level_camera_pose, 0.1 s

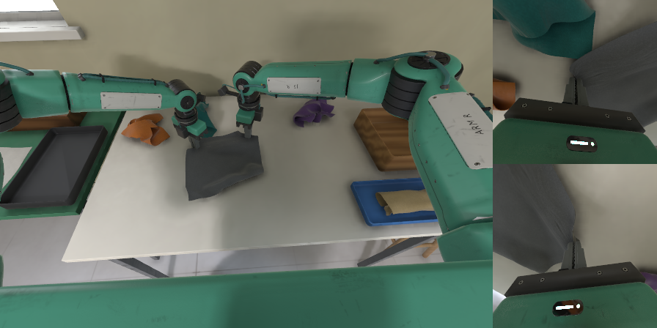R 7 517 524, 0 100 0, 30 0 95, 2. L -185 558 506, 0 100 1, 83 0 -56, 2. Head -3 53. Camera 572, 0 80 60, 100 0 0
R502629381500600500530500595002 L454639377500600501583500444002 E500500

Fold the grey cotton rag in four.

R502629381500600500529500596004 L454640376500600500582500443003
